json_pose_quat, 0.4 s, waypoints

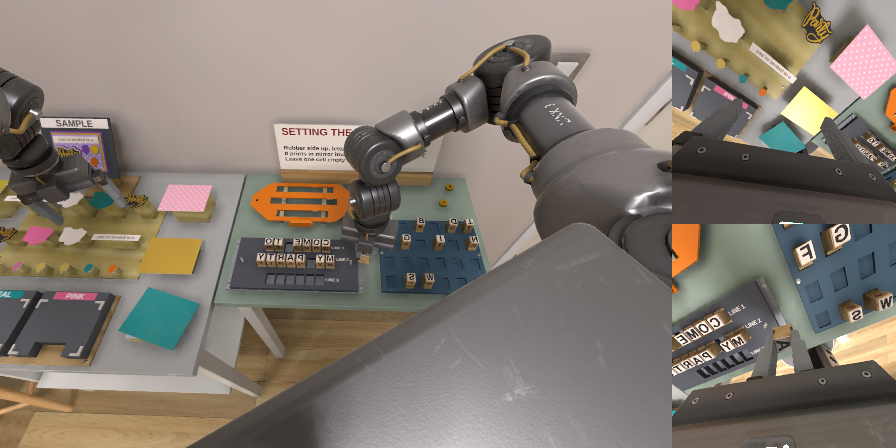R 387 -261 91, 0 0 -100, -68 -74 1, 20. L 701 236 206, 1 0 -100, -10 -100 0, 110. Base. Head -28 55. Camera 113 -35 717, 50 -27 -82, -47 -88 0
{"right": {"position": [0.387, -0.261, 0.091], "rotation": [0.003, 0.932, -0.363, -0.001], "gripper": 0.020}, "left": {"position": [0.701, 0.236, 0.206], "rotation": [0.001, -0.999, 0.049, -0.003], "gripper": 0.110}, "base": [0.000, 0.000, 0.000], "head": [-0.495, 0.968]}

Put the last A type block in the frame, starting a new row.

{"right": {"position": [0.397, -0.209, 0.086], "rotation": [0.000, 0.999, 0.033, 0.000], "gripper": 0.000}, "left": {"position": [0.701, 0.236, 0.205]}}
